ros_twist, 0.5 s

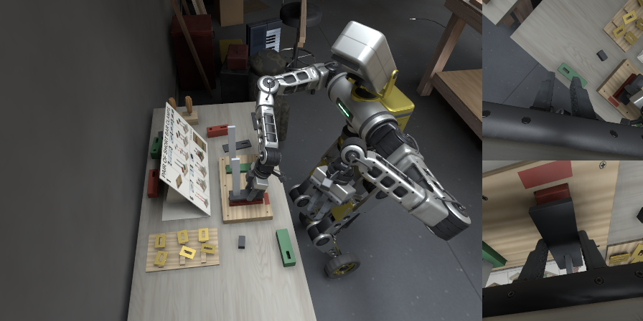R 489 64 80, 34 -6 -94, 18 98 0, 45. L 385 358 329, 40 14 -91, 34 -94 0, 24. Base. Camera 726 796 1102, -18 -65 -74, -96 28 -1

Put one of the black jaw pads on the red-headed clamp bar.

right_twist: {linear: {x: 0.000, y: -0.001, z: -0.038}, angular: {x: 0.00, y: 0.00, z: 0.00}}
right_gripper: {position: 0.035}
left_twist: {linear: {x: 0.000, y: 0.000, z: 0.000}, angular: {x: 0.00, y: 0.00, z: 0.00}}
left_gripper: {position: 0.024}
cmd_vel: {linear: {x: 0.000, y: 0.000}, angular: {z: 0.000}}
